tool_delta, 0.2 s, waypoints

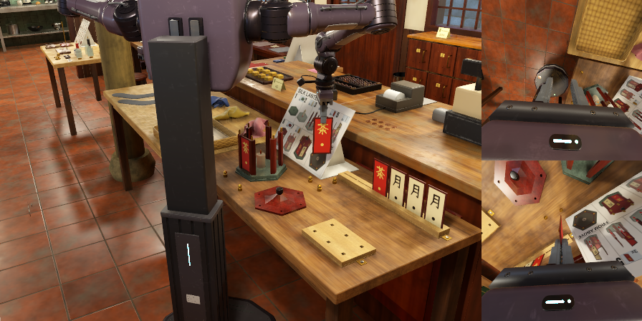R 289 565 1591, 0 100 0, 4 0 100, 2. L -357 425 1791, 1 100 0, 82 0 57, 36. Base. Camera 826, -1 41 91, 100 4 0

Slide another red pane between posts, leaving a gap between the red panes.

R524511487500500481498 L500500500 B500500500
